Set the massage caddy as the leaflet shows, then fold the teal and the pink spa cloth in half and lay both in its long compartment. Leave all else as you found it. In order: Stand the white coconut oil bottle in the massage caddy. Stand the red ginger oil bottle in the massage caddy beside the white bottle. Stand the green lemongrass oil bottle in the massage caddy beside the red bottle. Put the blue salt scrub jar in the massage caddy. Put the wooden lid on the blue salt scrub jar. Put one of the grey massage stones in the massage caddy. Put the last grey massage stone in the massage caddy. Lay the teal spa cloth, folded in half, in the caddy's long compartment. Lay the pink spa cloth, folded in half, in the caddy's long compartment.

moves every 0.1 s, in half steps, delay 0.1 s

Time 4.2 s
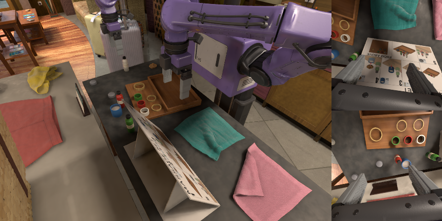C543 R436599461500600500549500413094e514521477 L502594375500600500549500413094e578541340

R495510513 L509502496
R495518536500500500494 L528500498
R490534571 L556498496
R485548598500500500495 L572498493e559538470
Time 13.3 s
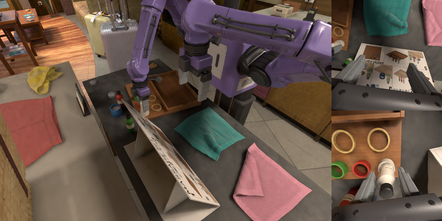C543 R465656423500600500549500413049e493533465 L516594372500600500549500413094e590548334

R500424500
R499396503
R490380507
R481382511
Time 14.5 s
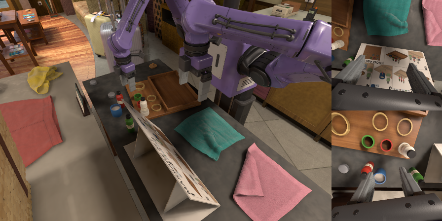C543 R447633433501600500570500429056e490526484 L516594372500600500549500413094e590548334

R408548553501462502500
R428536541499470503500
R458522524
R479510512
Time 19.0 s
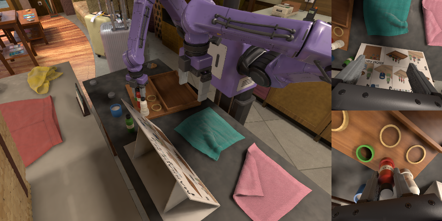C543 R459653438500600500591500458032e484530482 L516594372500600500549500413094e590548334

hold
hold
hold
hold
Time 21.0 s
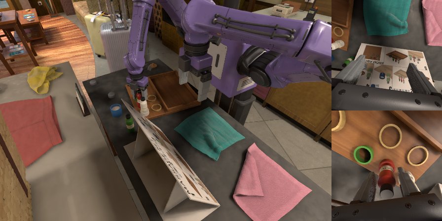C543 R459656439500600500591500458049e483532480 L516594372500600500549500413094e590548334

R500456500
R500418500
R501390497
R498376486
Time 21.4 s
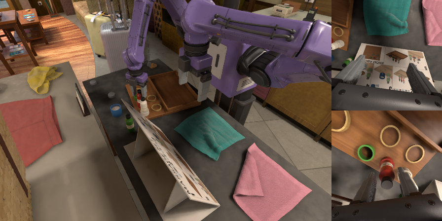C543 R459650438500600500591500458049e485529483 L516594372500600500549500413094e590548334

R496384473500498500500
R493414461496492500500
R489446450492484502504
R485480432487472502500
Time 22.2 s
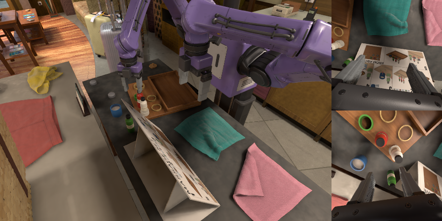C543 R456631423500600492597498475056e487527489 L516594373500600500549500413094e590548334

R476552374476456505500
R480546392479462503500
R485536416484472503500
R491522449487482502500
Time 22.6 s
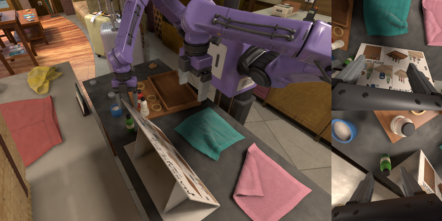C543 R452639402501598479600499501059e476537480 L516594372500600500549500413094e590548334

R496510473
hold
hold
hold
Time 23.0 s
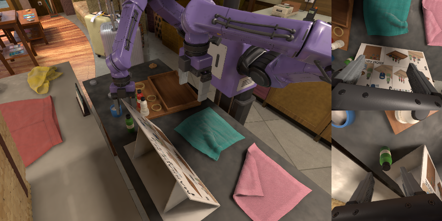C543 R451641397502597475600500507059e473541477 L516594372500600500549500413094e590548334

hold
R500514500
R500532500
R500558500
R500576500
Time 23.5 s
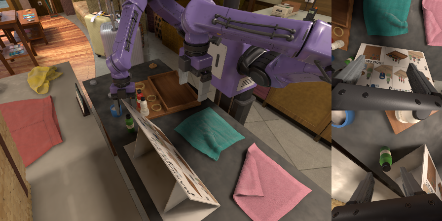C543 R451643397502597475600500507059e473542477 L516594372500600500549500413094e590548334

R500582500501500502500
R500574500501500502489
R500558500
R501544502500500500480
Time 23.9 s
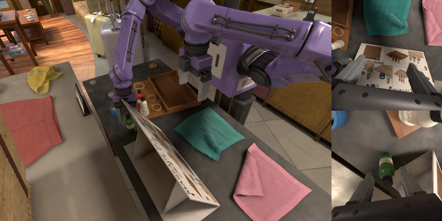C543 R451654397502597475600500507059e471547472 L516594372500600500549500413094e590548334

R501526502
R501514502500500500491
hold
hold
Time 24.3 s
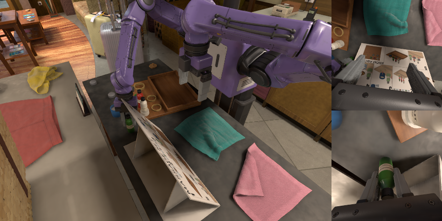C543 R451660397502597475600500507032e470550470 L516594372500600500549500413094e590548334

hold
R500484500500502500500
R500462500500506500500
R498430501500510500500
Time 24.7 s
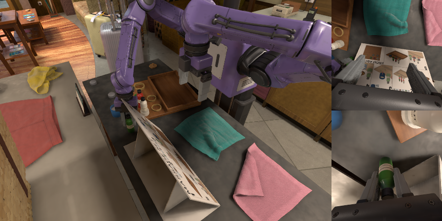C543 R451660397502597476600500507032e470550470 L516594372500600500549500413094e590548334

R501404502500512500500
R501388506500514500500e527444543
R501382515500516500500e528440551
R501386535500516500500e532438562
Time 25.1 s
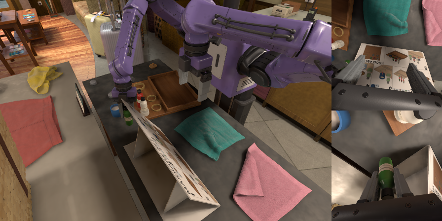C543 R451645398500597475600500500032e474543474 L516594372500600500549500413094e590548334

R501394559500518500500e538436575
R502410588499518498500e541436591
R503428614499520498500e543442606
R504444631501520497500e543450615
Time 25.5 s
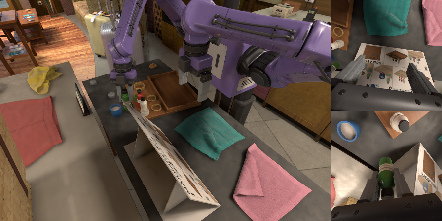C543 R451629407497597475600500490032e479533485 L516594372500600500549500413094e590549334

R506458639502520499500
R506464643502518499500
R506470643502518499500
R508486638502518499500e529504637
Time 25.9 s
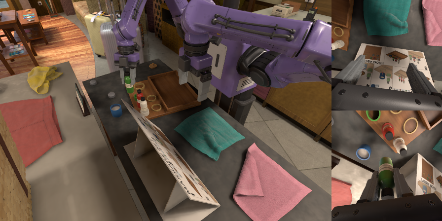C543 R452621428495597475598500480032e487525503 L516594372500600500549500413094e590549334

R508504629502518499500e483556670
R505534608502514499500e455580656
R501564581500510500500e453576611
R499590554e460550546
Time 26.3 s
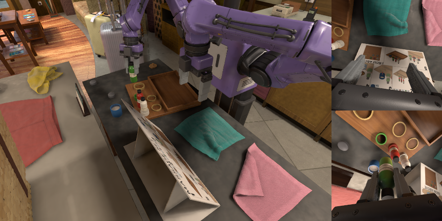C543 R453621446493597476596500472032e488530527 L516594372500600500549500413094e590549334

R502604528e461528496
R503598512
R504584503
R502558504
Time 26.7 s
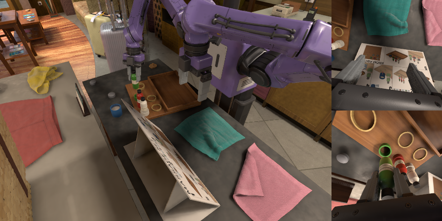C543 R453638452493597476595500470032e481536531 L516594372500600500549500413094e590548334

R501532502
hold
hold
hold
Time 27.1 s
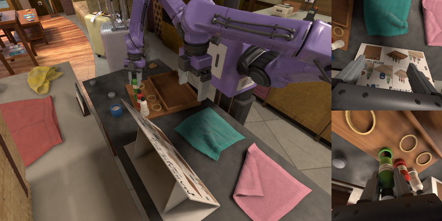C543 R453643453493597476595500470032e478537527 L515594373500600500549500413094e590548334

hold
R500518500
R499536503
R501554502
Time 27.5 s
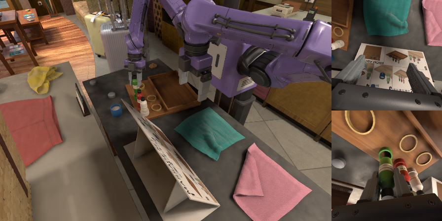C543 R453644453493597476595500470032e478537527 L516594373500600500549500413094e590548334

R500560500e471510458
R500554500e473510462
R500542500e478510468
R501526502
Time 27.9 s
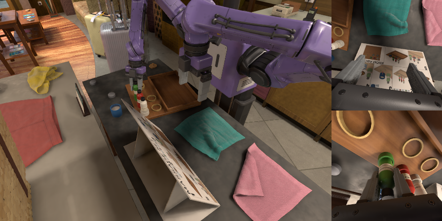C543 R453653453493597477595500470032e474538521 L516594372500600500549500413094e590548334

hold
hold
hold
hold
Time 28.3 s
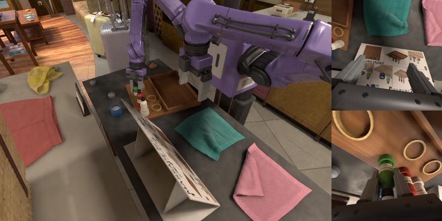C543 R453655453492597476595500470032e473538518 L516594372500600500549500413094e590548334

R500500500500500500500
hold
L500500500
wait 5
R500500500500500500517
hold
R500502500
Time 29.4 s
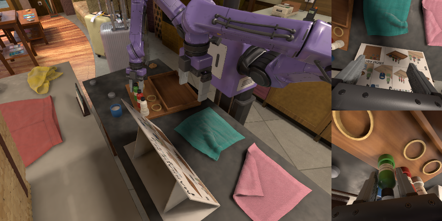C543 R453655453492597476595500470049e473538518 L516594372500600500549500413094e590548334

R500502500502500499500
hold
hold
hold
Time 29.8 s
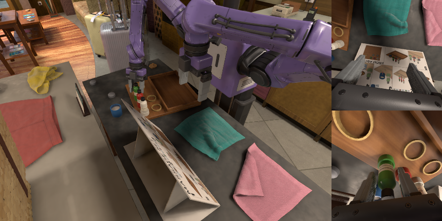C543 R453656453493597477595500470049e472538518 L516594372500600500549500413094e590548334

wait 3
R500480500
R500456500
R500416500
R499388498e549488576
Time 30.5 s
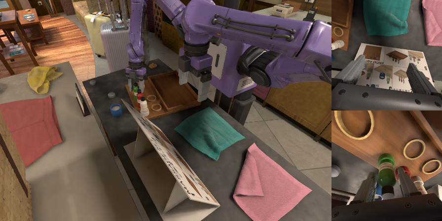C543 R453653453493597477595500470049e473538520 L516594372500600500549500413094e590548334

R493378490
R484390481500500500505
R474424473503508496500
R465462463508518494508
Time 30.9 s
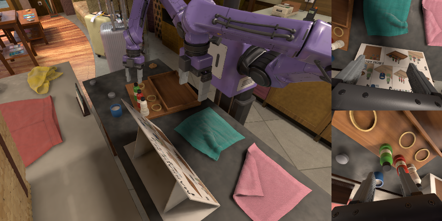C543 R452636452492597477595500469054e481536530 L516594373500600500549500413094e590549334

R453504452514530491500
R440536438517538490508
R429562425517542490500e439518352
R423578417517544490507e433542346
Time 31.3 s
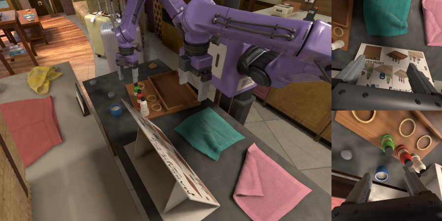C543 R445633445493598483590499457070e478534519 L516594373500600500549500413094e590548334

R420588414517544490500
R424590419517542490504
R443582436514536491500
R464570457511528495500
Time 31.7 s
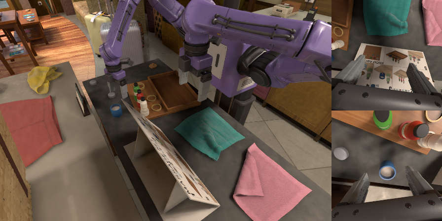C543 R433646433497600495578499437081e468541495 L516594372500600500549500413094e590548334

R483548479505518497500
hold
hold
hold
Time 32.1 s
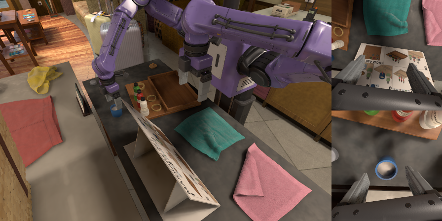C543 R428655427500600500569500428081e464549484 L516594372500600500549500413094e590548334

hold
hold
R498514501
R498528501
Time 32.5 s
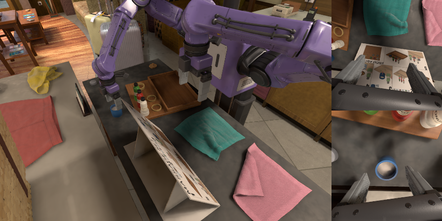C543 R428655427500600500569500428081e464549484 L516594372500600500549500413094e590548334

R499546503
R500554500500500500488
R500550500
R500542500500500500491
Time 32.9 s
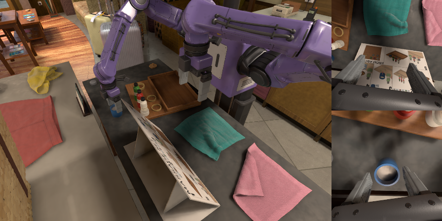C543 R428660428500600500569500428069e463552482 L516594372500600500549500413094e590548334

hold
R501514502500500500491
R500504500
hold
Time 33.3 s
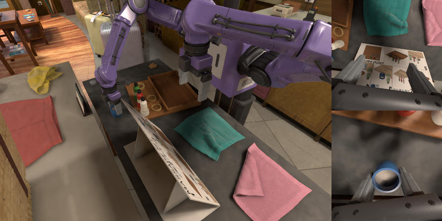C543 R428666428500600500569500428054e462555481 L516594372500600500549500413094e590548334

hold
R500484500500500500496
R500462500
R500426500e513464527
R501400502
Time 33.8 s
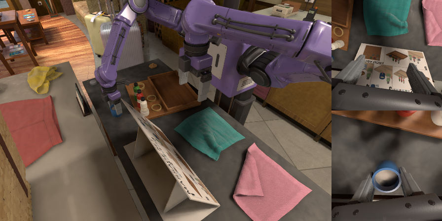C543 R428665428500600500569500428054e462554481 L516594372500600500549500413094e590548334

R504384509
R509380518
R517386536
R527396558
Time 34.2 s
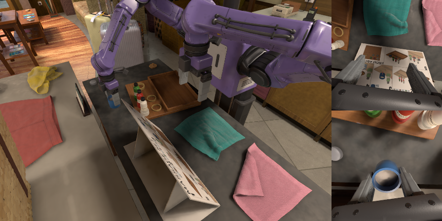C543 R428648429499600500569500428054e466546487 L516594372500600500549500413094e590549334

R539416588e544438597
R550436611
R556454628
R559466634
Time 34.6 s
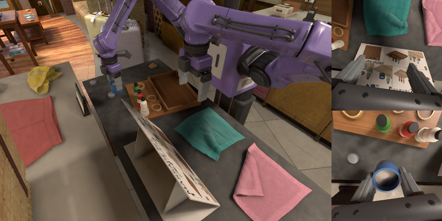C543 R433634440499600500569500428054e473535500 L516594372500600500549500413094e590548334

R560472635
R560478631e564490631
R556490613e534536650
R547502590503500496500e487606674
